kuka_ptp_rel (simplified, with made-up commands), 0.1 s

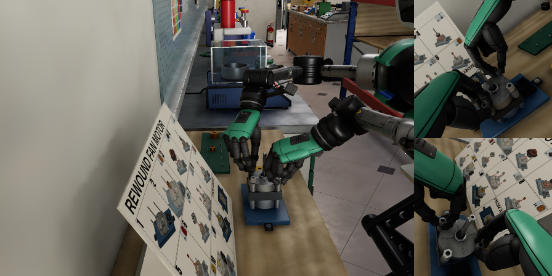R joints 91 47 -78 107 91 -58 11, 494 -31 952, -14 13 -98, 63 78 1, 2, tips 14 38 124, 24 55 125, 7 55 125, -10 40 61, -21 39 55. L joints 117 45 -107 138 47 -71 98, 431 31 950, 15 -14 -98, -98 14 -17, 0, tips 15 -40 124, 25 -55 126, 5 -55 124, -10 -40 60, -21 -39 55. Torso joints 210. Base. Camera 574 762 1363, 3 -92 -39, -100 -2 -3

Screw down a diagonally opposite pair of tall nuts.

R: PTP_REL {A1 2.18, A2 -1.26, A3 -2.19, A4 1.62, A5 -5.89, A6 -3.59, A7 14.18}
R: GRIP(0.0)
R: SET_ring({ring_x 0.1, ring_y 0.9, ring_z -0.9})
R: SET_little({little_x 0.2, little_y -1.0, little_z -1.0})
L: PTP_REL {A1 1.40, A2 2.52, A3 -2.39, A4 -1.06, A5 2.35, A6 8.90, A7 -11.79}
L: GRIP(0.6)
L: SET_index({index_x 0.2, index_y 1.5, index_z -0.9})
SET_torso({t1 1.3})
